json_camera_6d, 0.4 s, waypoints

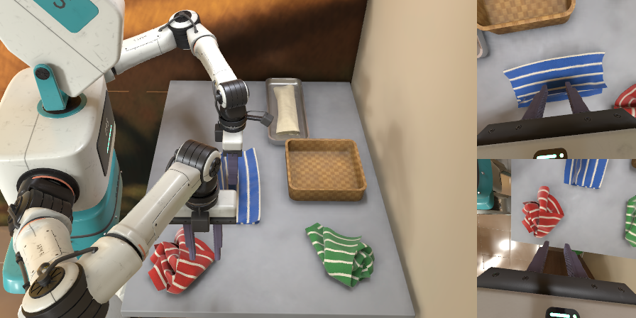R -69 192 957, 0 73 68, 100 0 0, 39. L -14 37 1257, 0 73 69, -1 69 -73, 46. Base. Camera 938, 0 -73 -68
{"right": {"position": [-0.069, 0.192, 0.957], "rotation": [0.002, -0.682, 0.732, 1.000, 0.003, 0.000], "gripper": 0.039}, "left": {"position": [-0.014, 0.037, 1.257], "rotation": [1.000, 0.014, -0.007, -0.015, 0.686, -0.727], "gripper": 0.046}, "base": [0.000, 0.000, 0.000]}

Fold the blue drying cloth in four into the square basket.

{"right": {"position": [-0.069, 0.192, 0.958], "rotation": [0.003, -0.684, 0.730, 1.000, 0.004, 0.000], "gripper": 0.039}, "left": {"position": [-0.013, 0.040, 1.259], "rotation": [1.000, 0.010, -0.006, -0.011, 0.684, -0.729], "gripper": 0.046}, "base": [0.000, 0.000, 0.000]}
